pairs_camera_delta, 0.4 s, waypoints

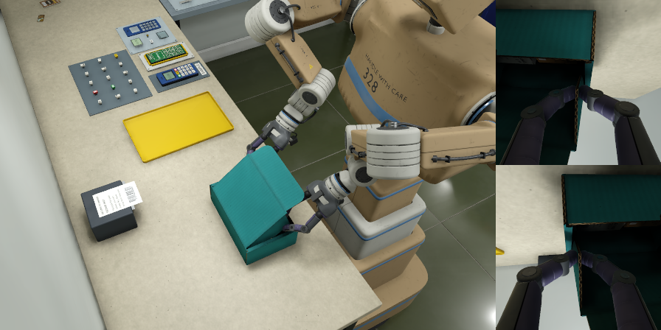R 5 7 1220, -61 76 24, 49 60 -63, 0, tips 0 -7 146, 0 6 146. L 96 148 1109, -71 59 37, 41 78 -47, 0, tips 0 7 146, 0 -7 146. Base. Camera 1053, 2 -63 -78

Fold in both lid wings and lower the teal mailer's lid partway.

R: position x=+1 y=+4 z=+4 rotation rx=-1.2 ry=-2.5 rz=+1.1 thumb thumb_x=+0 thumb_y=+15 thumb_z=-8 index index_x=+0 index_y=-22 index_z=-12 | L: position x=+1 y=+3 z=+5 rotation rx=-1.4 ry=-1.5 rz=+2.0 thumb thumb_x=+0 thumb_y=-16 thumb_z=-8 index index_x=+0 index_y=+23 index_z=-13 | base forward=+0 left=+0 turn_left=+0.0
